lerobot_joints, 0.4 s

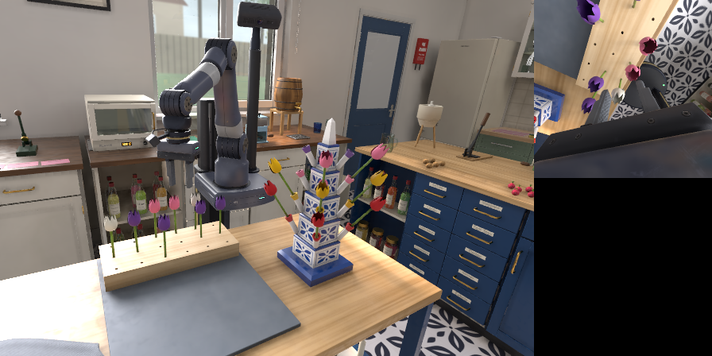R joints 45 25 84 2 70 0, 375 -303 221, 4 1 -100, -72 -70 -3, 45. Torso joints 584. Base. Camera 1230 -529 553, -81 49 -34, 50 86 5
{"j1.pos": 44.8, "j2.pos": 24.6, "j3.pos": 84.4, "j4.pos": 2.0, "j5.pos": 70.1, "j6.pos": 0.3, "grip.pos": 41, "t1.pos": 583.5, "forward.pos": 0.0, "left.pos": 0.0, "turn_left.pos": 0.0}

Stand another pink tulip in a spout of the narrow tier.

{"j1.pos": 46.3, "j2.pos": 27.5, "j3.pos": 83.7, "j4.pos": 0.4, "j5.pos": 68.8, "j6.pos": 1.8, "grip.pos": 41, "t1.pos": 583.6, "forward.pos": 0.1, "left.pos": -0.1, "turn_left.pos": 0.0}
